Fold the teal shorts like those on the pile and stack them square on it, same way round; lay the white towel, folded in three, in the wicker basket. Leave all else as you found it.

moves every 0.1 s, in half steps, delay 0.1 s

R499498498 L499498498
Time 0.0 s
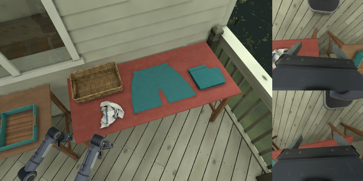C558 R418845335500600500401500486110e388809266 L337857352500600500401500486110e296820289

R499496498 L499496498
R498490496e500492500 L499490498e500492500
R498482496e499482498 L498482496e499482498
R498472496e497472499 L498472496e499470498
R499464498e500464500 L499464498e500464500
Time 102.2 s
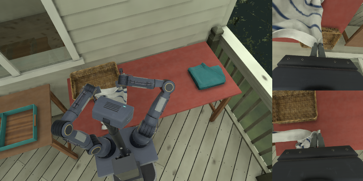C558 R451806453487589545596500528004e534775425 L396806436487588545404500472005e380738337

hold
hold
R501500497
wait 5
R501496497 L501496497
R501488497503500501500 L499488498503500501500
R500478500505500502500e499496498 L499478498504500500500
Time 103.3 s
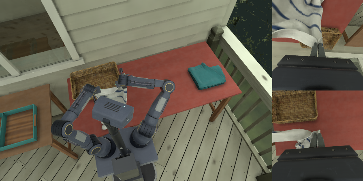C558 R451806453487589545596500528004e534775425 L396806436487588545404500472005e380738337

R500464500511500503500e501492493 L500464500507500501500
R500452500513498504500e502488487 L500452500508498503500
R503440501515498503500e504482482 L500440500509498504500
R505432504518500504500e502478481 L499432503511498503500
R505430504519500506500e503478480 L498430505513500502500
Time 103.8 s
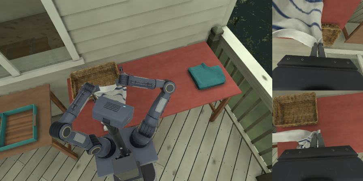C558 R452795454484583553596500529004e535771421 L396794437485585550404500472005e377739334

R505430504519500506500e503480480 L498430505513500502500
R505430504518500504500e502482481 L500430504513500504500
R504428507519500506500e500484482 L501428506513498504500
R503430505519498506500e501484484 L501430506511498503500
R504430507521498505500e501484484 L501430506511500503500
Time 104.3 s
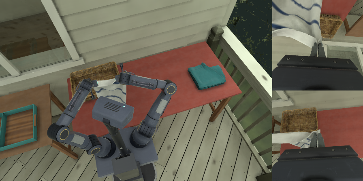C558 R453777456480573566596500528004e535766416 L396777439483579559404500472005e375739332

R505430506521500505500e501484484 L501430506513500504500
R505432506518500504500e499486485 L498432505513498504500
R505430506516500505500e497486486 L499430507513498504500
R505432509516500505500e496486488 L502432508511500503500
R506432511516500505500e496488488 L504432507511500503500
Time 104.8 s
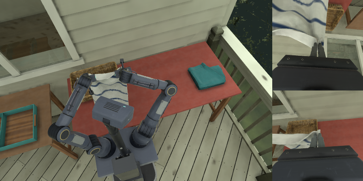C558 R454761458478562575596500529004e535763413 L396761441480572566404500471005e376739333

R506430511516498505500 L505432509511500503500
R506432508516498505500 L503432510513500504500
R507430510516500505500 L503430510513500504500
R506430512518500504500 L504430512513498504500
R506432512518500504500e492490493 L506432511513498502500
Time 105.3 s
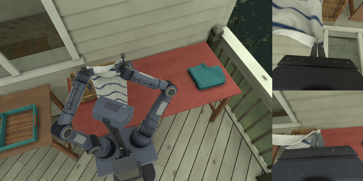C558 R456742461475549584596500529004e533759409 L397742444479564574404500472005e382737336

R506440511516500505500e492492497 L506440511511500503500
R505446509513500504500 L505446509509500504500
R504458507511500503500 L504458507508500503500
R504470503 L502470504507500501500
R502484499 L500484500
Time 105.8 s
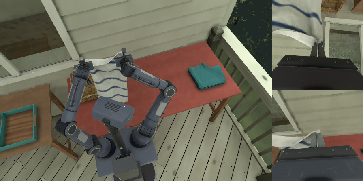C558 R457729464474539588596500528004e532757408 L398730447477558578404500472005e386736339

R499492498
hold
hold
hold
hold
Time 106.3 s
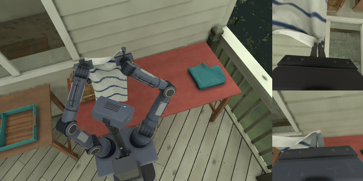C558 R457728465474538589596500528004e531756407 L398728447477557579404501472005e386736340

R500500496 L498498496
R499500494 L498496496
hold
hold
hold
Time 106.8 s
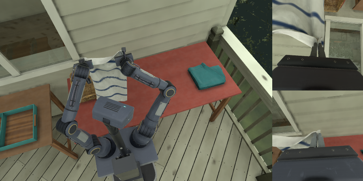C558 R457728464474538589596500528004e531756407 L398727447477557579404501472005e386736340

hold
hold
hold
hold
hold
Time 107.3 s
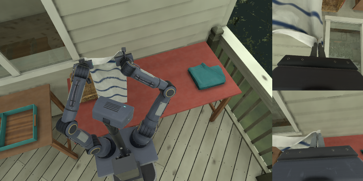C558 R457728464474538589596500528004e531756407 L398727447477557579404501472005e387736340

hold
hold
hold
hold
hold
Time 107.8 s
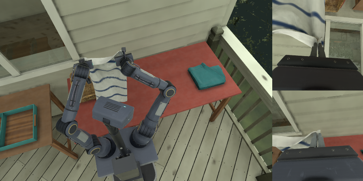C558 R457728464474538589596500528004e531756407 L398727447477557579404501472005e387736340

hold
hold
hold
hold
hold
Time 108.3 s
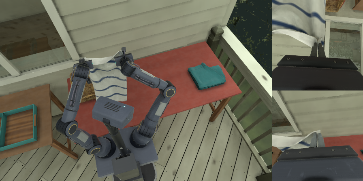C558 R457728464474538589596500528004e531756407 L398727447477557579404501472005e387736340

hold
hold
hold
hold
hold
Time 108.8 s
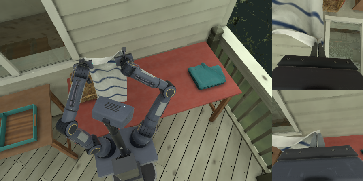C558 R457728464474538589596500528004e531756407 L398727447477557579404501472005e387736340

hold
hold
hold
hold
hold
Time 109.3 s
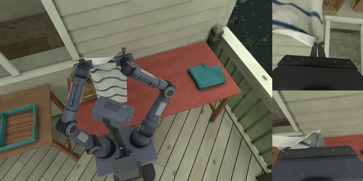C558 R457728464474538589596500528004e531756407 L398727447477557579404501472005e387736340

hold
hold
hold
hold
hold
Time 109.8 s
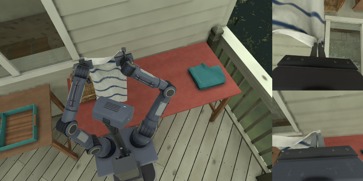C558 R457728464474538589596500528004e531756407 L398727447477557579404501472005e387736340

hold
hold
hold
hold
hold
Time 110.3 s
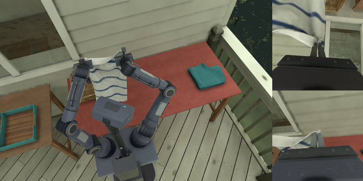C558 R457728464474538589596500528004e531756407 L398727447477557579404501472005e387736340

hold
hold
hold
hold
hold
hold
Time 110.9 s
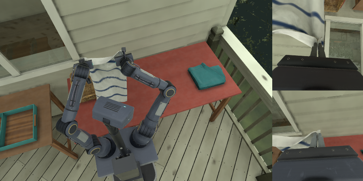C558 R457728464474538589596500528004e531756407 L398727447477557579404501472005e387736340

hold
hold
hold
hold
hold
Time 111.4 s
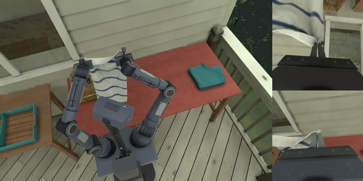C558 R457728464474538589596500528004e531756407 L398727447477557579404501472005e387736340

hold
hold
hold
hold
hold
hold
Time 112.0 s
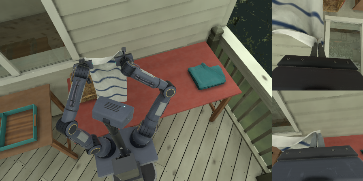C558 R457728464474538589596500528004e531756407 L398727447477557579404501472005e387736340

hold
hold
hold
hold
hold
